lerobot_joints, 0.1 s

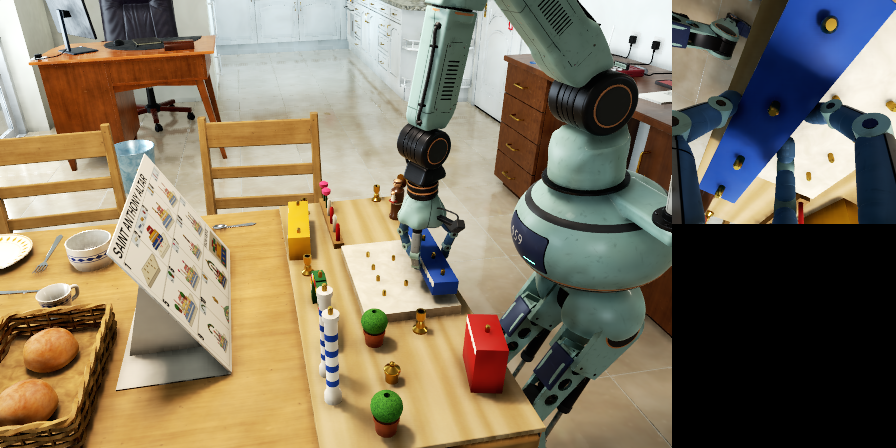R joints -5 29 135 -19 14 25, 304 12 76, -6 -7 -100, 100 -2 -6, 49, tips 0 -49 147, 23 13 145, -17 12 146. Torso joints 284. Base. Camera 636 922 663, -15 -87 -47, -98 18 -2
{"j1.pos": -4.9, "j2.pos": 28.6, "j3.pos": 134.8, "j4.pos": -19.1, "j5.pos": 13.8, "j6.pos": 24.6, "grip.pos": 34, "thumb_x.pos": 0.0, "thumb_y.pos": -48.8, "thumb_z.pos": 146.6, "index_x.pos": 23.4, "index_y.pos": 13.2, "index_z.pos": 144.6, "middle_x.pos": -17.5, "middle_y.pos": 12.3, "middle_z.pos": 145.5, "t1.pos": 284.1, "forward.pos": 0.0, "left.pos": 0.0, "turn_left.pos": 0.0}

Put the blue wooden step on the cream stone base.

{"j1.pos": -3.2, "j2.pos": 30.6, "j3.pos": 131.6, "j4.pos": -7.2, "j5.pos": 16.8, "j6.pos": 10.0, "grip.pos": 24, "thumb_x.pos": 0.0, "thumb_y.pos": -38.5, "thumb_z.pos": 145.8, "index_x.pos": 24.4, "index_y.pos": 9.1, "index_z.pos": 144.6, "middle_x.pos": -17.6, "middle_y.pos": 4.3, "middle_z.pos": 143.6, "t1.pos": 284.2, "forward.pos": 0.0, "left.pos": 0.0, "turn_left.pos": 0.0}
